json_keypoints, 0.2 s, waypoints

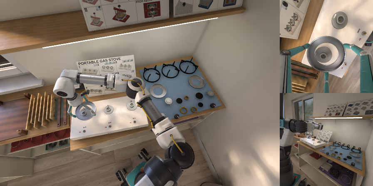R 631 28 930, -1 0 -100, -83 56 0, 134, tips 0 -73 200, 63 38 200, -63 38 200. Base. Head -39 60. Camera 134 -47 1766, 38 -31 -87, -63 -77 0
{"arm": {"points": [632.1, 27.8, 1050.0, 695.0, -15.5, 929.7, 567.8, 70.9, 930.4], "thumb": [0.0, -72.7, 199.7], "index": [63.1, 37.6, 200.2], "middle": [-63.3, 37.7, 200.1]}, "base": [0.0, 0.0, 0.000], "head": [-0.688, 1.051]}

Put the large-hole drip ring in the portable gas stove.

{"arm": {"points": [641.5, 55.9, 1046.8, 700.6, 18.4, 927.1, 583.9, 93.6, 926.5], "thumb": [0.0, -52.1, 200.8], "index": [33.2, 21.2, 200.2], "middle": [-33.3, 21.3, 200.1]}, "base": [0.0, 0.4, 0.000]}
